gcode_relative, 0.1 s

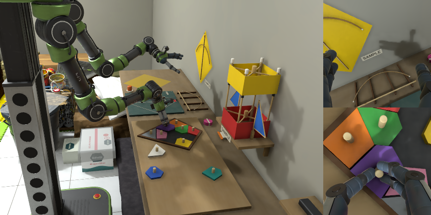R 566 41 56, 34 -17 -93, -9 -99 14, 3, tips 0 -11 145, 12 8 146, -12 11 146. L 708 376 283, 92 -17 -35, -30 -88 -36, 126, tips 0 75 145, 12 -74 147, -12 -74 147. Base. Camera 264 -1363 866, 17 88 -45, 98 -18 3

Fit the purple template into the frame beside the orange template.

T1 G91 G1 X1.0 Y-1.0 Z-2.7 A1.3 B1.4 C0.0 S0.0
